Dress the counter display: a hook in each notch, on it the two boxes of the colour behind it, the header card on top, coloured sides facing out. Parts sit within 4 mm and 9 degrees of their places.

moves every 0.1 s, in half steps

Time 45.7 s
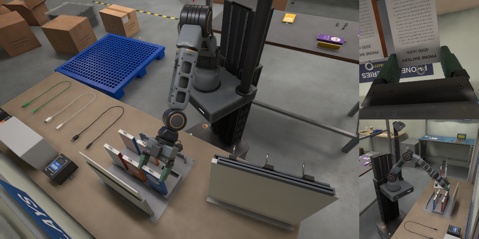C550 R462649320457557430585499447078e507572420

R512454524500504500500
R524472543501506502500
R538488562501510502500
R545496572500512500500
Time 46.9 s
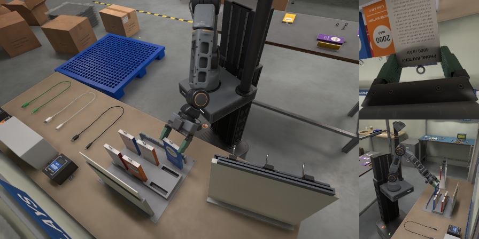C550 R478650347448557437577500436078e517562437

hold
hold
R502512499
R503524501
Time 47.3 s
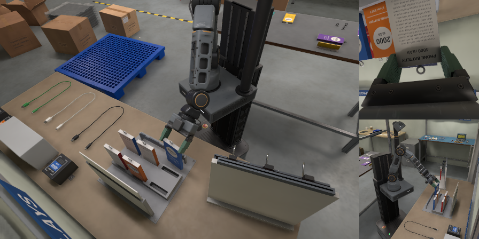C550 R478651347448557437577500436078e517562436

R503526501502500499500
R502520499
R502516499
R500512500
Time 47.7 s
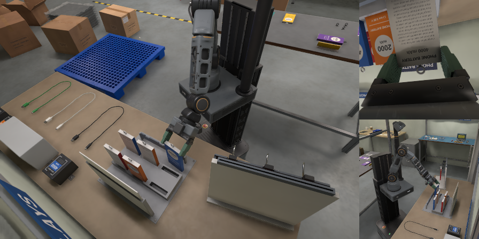C550 R479656347448558437577500436078e516564433

hold
R501506502
hold
hold
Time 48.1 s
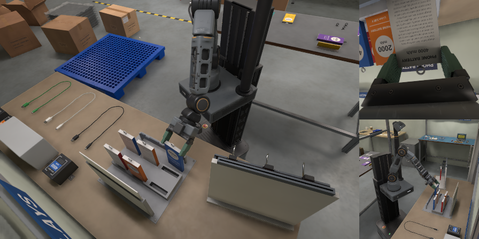C550 R479656347448558437577500436078e516564433

R500506500502500499508
hold
hold
hold
hold
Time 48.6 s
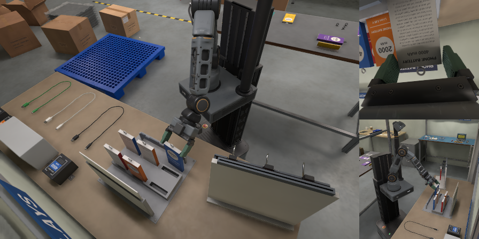C550 R479657347448558438577500436086e516564432

hold
R504496505
R511490515
R521482527
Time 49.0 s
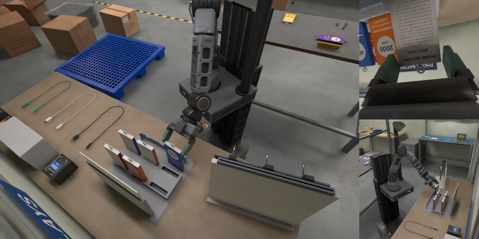C550 R481656349448558438577500436086e517563434

R525470534
R524458530500496500500
R520444523505488503500
R510450512513474507500
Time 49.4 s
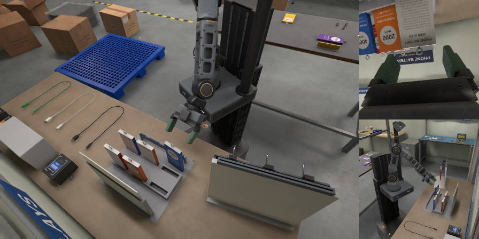C550 R486646355451559436581503441086e520559446

R499468496520454511500
R491484486526440515500
R489490485527434521500
R490492486526430523500
